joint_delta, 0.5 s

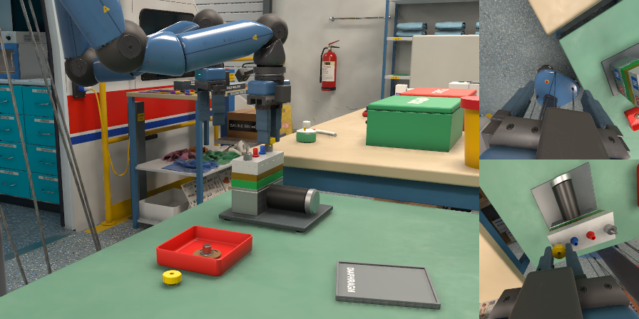R joints -25 24 78 0 -102 67, 535 -6 158, 0 0 -100, -67 -74 0, 26. L joints -8 -1 116 0 -113 26, 414 170 178, 3 0 -100, 31 -95 1, 94. Torso joints 801. Base. Camera 386 -1166 347, 7 98 -20, 100 -7 0

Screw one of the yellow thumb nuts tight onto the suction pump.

R501500499500500637514 B500500500
